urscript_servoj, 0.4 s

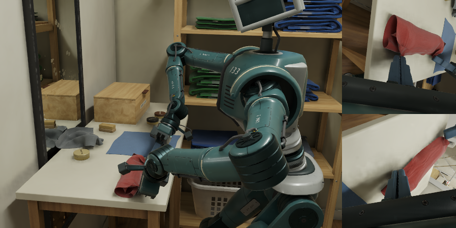R joints 99 27 -128 126 20 -36 -37, 382 20 27, 38 59 -71, -9 79 61, 2. L joints 65 83 -93 130 -98 27 -135, 370 206 28, 36 -60 -71, -6 -78 62, 0. Torso joints 332. Base. Camera 191 1116 542, 11 -95 -30, -99 -12 2
servoj([1.7225, 0.4688, -2.2358, 2.2006, 0.3442, -0.6248, -0.6380]) # right
rq_move(251) # right
servoj([1.1341, 1.4533, -1.6264, 2.2642, -1.7076, 0.4749, -2.3613]) # left
rq_move(254) # left
set_torso([0.332])
set_base([0.000, 0.000, 0.0000])

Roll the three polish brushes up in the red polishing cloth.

servoj([1.7238, 0.4543, -2.2459, 2.2001, 0.3364, -0.6425, -0.6511]) # right
servoj([1.1281, 1.4484, -1.6288, 2.2720, -1.7775, 0.4767, -2.3249]) # left
rq_move(255) # left
